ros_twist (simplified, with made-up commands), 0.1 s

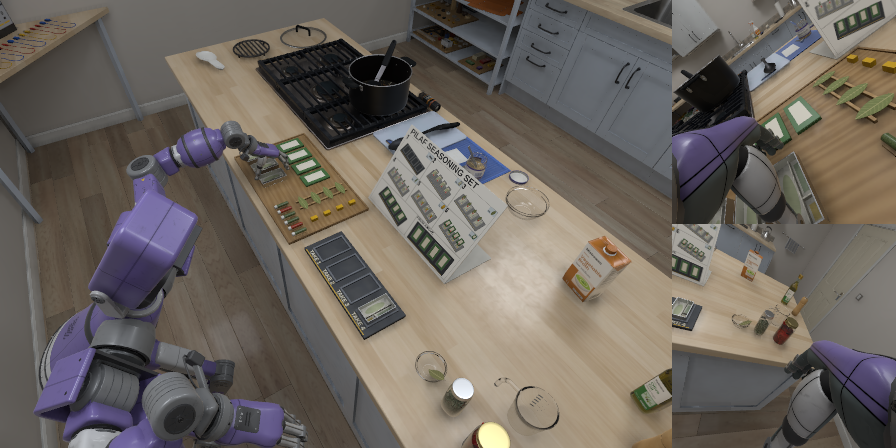R 414 -270 1171, 0 0 -100, 100 0 0, 96, tips 15 -12 123, 21 106 124, 4 106 125, -13 107 122. L 299 649 963, 0 1 -100, -87 -50 0, 96, tips 15 13 123, 21 -106 124, 4 -106 126, -12 -107 122. Base. Camera 539 -464 1953, 0 66 -75, 100 0 0

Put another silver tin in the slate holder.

right_twist: {linear: {x: 0.000, y: 0.000, z: 0.000}, angular: {x: 0.00, y: 0.00, z: 0.00}}
right_gripper: {position: 0.096}
right_thumb: {thumb_x: 0.000, thumb_y: 0.000, thumb_z: 0.000}
right_index: {index_x: 0.000, index_y: 0.000, index_z: 0.000}
right_middle: {middle_x: 0.000, middle_y: 0.000, middle_z: 0.000}
right_ring: {ring_x: 0.000, ring_y: 0.000, ring_z: 0.000}
left_twist: {linear: {x: 0.002, y: 0.001, z: -0.050}, angular: {x: 0.00, y: 0.00, z: 0.00}}
left_gripper: {position: 0.096}
left_thumb: {thumb_x: 0.000, thumb_y: 0.000, thumb_z: 0.000}
left_index: {index_x: 0.000, index_y: 0.000, index_z: 0.000}
left_middle: {middle_x: 0.000, middle_y: 0.000, middle_z: 0.000}
left_ring: {ring_x: 0.000, ring_y: 0.000, ring_z: 0.000}
cmd_vel: {linear: {x: 0.000, y: 0.000}, angular: {z: 0.00}}
